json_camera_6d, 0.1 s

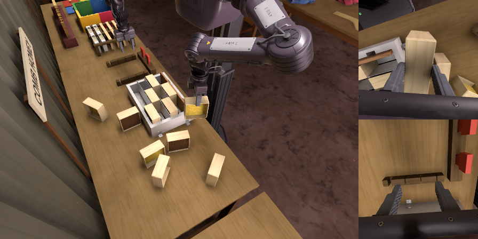R -311 -426 1249, -1 62 78, 88 -37 31, 57. L 79 -91 922, -1 62 78, 11 78 -62, 45. Base. Camera 908, 1 -62 -78
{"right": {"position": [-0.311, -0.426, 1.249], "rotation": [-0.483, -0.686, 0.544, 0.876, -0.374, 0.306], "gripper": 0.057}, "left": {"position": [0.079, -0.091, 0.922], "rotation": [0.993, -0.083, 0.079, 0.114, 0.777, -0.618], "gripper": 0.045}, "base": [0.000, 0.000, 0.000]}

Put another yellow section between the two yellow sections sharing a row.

{"right": {"position": [-0.312, -0.425, 1.249], "rotation": [-0.483, -0.686, 0.545, 0.876, -0.373, 0.306], "gripper": 0.057}, "left": {"position": [0.045, -0.125, 0.932], "rotation": [0.995, 0.086, -0.058, -0.103, 0.772, -0.627], "gripper": 0.035}, "base": [0.000, 0.000, 0.000]}
